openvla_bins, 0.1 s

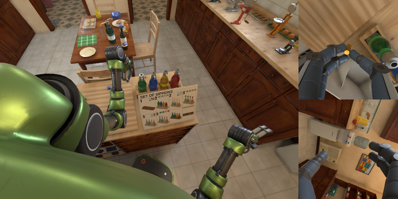R 607 198 626, 94 -8 33, 12 -82 -55, 80, tips 0 -49 145, 12 47 146, -12 48 146. L -152 -146 807, -7 61 79, 58 -62 52, 2, tips 0 10 145, 12 -12 147, -12 -6 146. Base. Camera 885, 0 -53 -85

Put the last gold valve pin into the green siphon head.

128 128 128 128 128 128 163 128 128 128 128 128 128 128 128 128 143 116 128 128 128 128 0 128 128 128 128 128 128 128 128 128 128 128 128
